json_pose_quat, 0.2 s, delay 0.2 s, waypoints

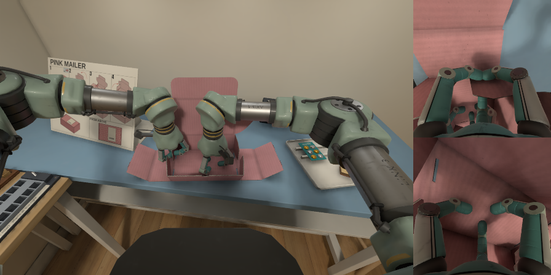R 497 -19 -2, 0 0 -100, 1 100 0, 34, tips 0 -27 129, 22 11 129, -20 12 129. L 531 121 21, 20 0 -98, 85 49 17, 0, tips 0 8 131, 6 -2 131, -9 -4 133. Base. Head 0 41. Camera 106 0 478, 75 0 -66, 0 -100 0
{"right": {"position": [0.497, -0.019, -0.002], "rotation": [0.002, 0.004, 1.000, -0.001], "gripper": 0.034, "thumb": [0.000, -0.027, 0.129], "index": [0.022, 0.011, 0.129], "middle": [-0.020, 0.012, 0.129]}, "left": {"position": [0.531, 0.121, 0.021], "rotation": [0.086, 0.501, 0.860, 0.050], "gripper": 0.000, "thumb": [0.000, 0.008, 0.131], "index": [0.006, -0.002, 0.131], "middle": [-0.009, -0.004, 0.133]}, "base": [0.000, 0.000, 0.000], "head": [-0.001, 0.722]}

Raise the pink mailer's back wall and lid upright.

{"right": {"position": [0.497, -0.020, -0.012], "rotation": [-0.001, 0.004, 1.000, -0.002], "gripper": 0.042, "thumb": [0.000, -0.030, 0.132], "index": [0.025, 0.014, 0.133], "middle": [-0.025, 0.014, 0.133]}, "left": {"position": [0.530, 0.121, 0.013], "rotation": [0.089, 0.501, 0.860, 0.051], "thumb": [0.000, 0.000, 0.127], "index": [-0.003, 0.002, 0.124], "middle": [0.004, 0.002, 0.123]}, "head": [0.002, 0.721]}
